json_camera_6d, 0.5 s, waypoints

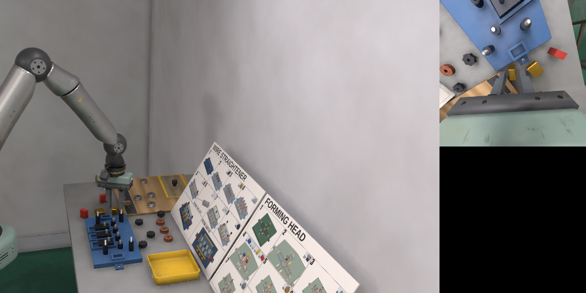R -361 203 1665, -7 94 34, -99 -11 8, 30. Base. Camera 807, 7 -94 -33
{"arm": {"position": [-0.361, 0.203, 1.665], "rotation": [-0.112, 0.326, -0.939, -0.991, -0.108, 0.081], "gripper": 0.030}, "base": [0.000, 0.000, 0.000]}

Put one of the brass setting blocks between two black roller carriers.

{"arm": {"position": [-0.361, 0.213, 1.669], "rotation": [-0.113, 0.327, -0.938, -0.991, -0.107, 0.082], "gripper": 0.030}, "base": [0.000, 0.000, 0.000]}
